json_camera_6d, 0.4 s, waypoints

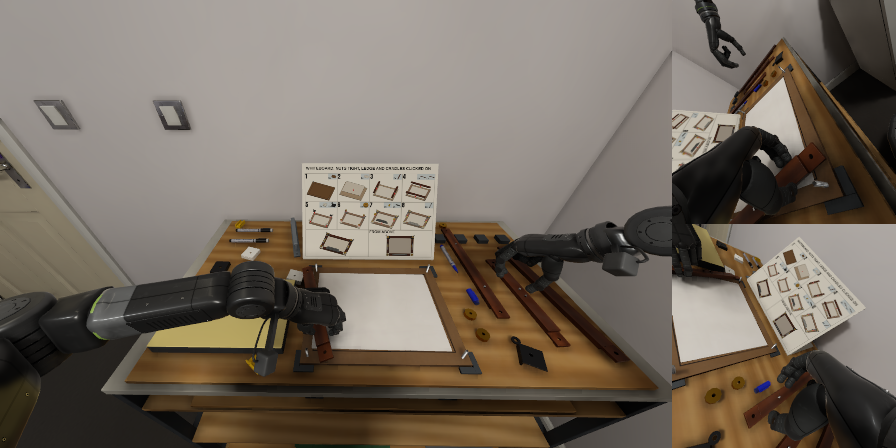R 396 120 491, 0 81 59, -57 -49 66, 40, tips 15 19 125, 24 74 126, 7 75 125, -10 40 66, -22 39 60. L -32 237 503, -2 69 73, -98 12 -14, 28, tips 14 -25 124, 23 -68 125, 6 -68 125, -10 -40 65, -21 -39 59. Base. Head 0 30. Camera 530, 0 -81 -59
{"right": {"position": [0.396, 0.120, 0.491], "rotation": [-0.823, 0.332, -0.461, -0.568, -0.487, 0.664], "gripper": 0.040, "thumb": [0.015, 0.019, 0.125], "index": [0.024, 0.074, 0.126], "middle": [0.007, 0.075, 0.125], "ring": [-0.010, 0.040, 0.066], "little": [-0.022, 0.039, 0.060]}, "left": {"position": [-0.032, 0.237, 0.503], "rotation": [0.180, 0.717, -0.674, -0.983, 0.117, -0.139], "gripper": 0.028, "thumb": [0.014, -0.025, 0.124], "index": [0.023, -0.068, 0.125], "middle": [0.006, -0.068, 0.125], "ring": [-0.010, -0.040, 0.065], "little": [-0.021, -0.039, 0.059]}, "base": [0.000, 0.000, 0.000], "head": [-0.002, 0.523]}

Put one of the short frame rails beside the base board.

{"right": {"position": [0.397, 0.120, 0.492], "rotation": [-0.824, 0.331, -0.461, -0.567, -0.486, 0.665], "gripper": 0.040, "thumb": [0.015, 0.019, 0.125], "index": [0.024, 0.074, 0.126], "middle": [0.007, 0.075, 0.125], "ring": [-0.010, 0.040, 0.066], "little": [-0.021, 0.040, 0.060]}, "left": {"position": [-0.032, 0.241, 0.506], "rotation": [0.180, 0.714, -0.677, -0.983, 0.118, -0.138], "gripper": 0.045, "thumb": [0.015, -0.016, 0.124], "index": [0.023, -0.076, 0.125], "middle": [0.006, -0.077, 0.125], "ring": [-0.010, -0.041, 0.066], "little": [-0.021, -0.039, 0.059]}, "base": [0.000, 0.000, 0.000], "head": [-0.003, 0.522]}
